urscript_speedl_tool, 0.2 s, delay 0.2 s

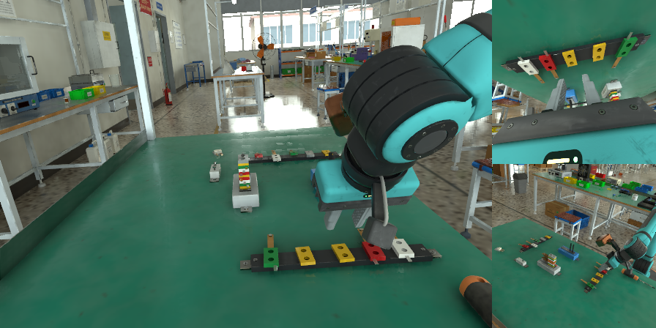R 129 243 420, -4 83 56, -100 0 -7, 32. Base. Camera 314, -2 33 94, 100 6 0

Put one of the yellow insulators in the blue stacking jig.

speedl(in_tool([0.000, 0.004, 0.001, 0.00, 0.00, 0.00]), a=5)
rq_move(182)
set_base([0.000, 0.000, 0.00])
